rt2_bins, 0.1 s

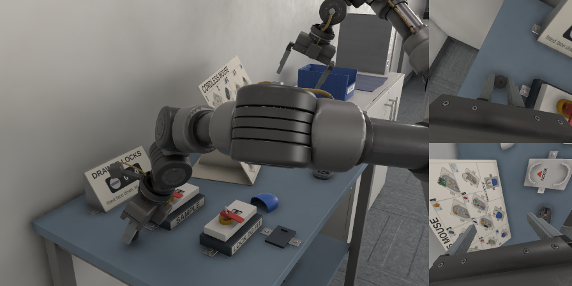R 458 -260 243, 38 0 -92, -92 -7 -38, 110. L 702 309 28, 48 -2 -88, -4 -100 0, 26. Camera 300 918 538, 31 -86 -40, -94 -33 0

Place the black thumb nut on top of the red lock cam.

0 128 128 128 128 128 128 0 124 126 142 128 128 132 255
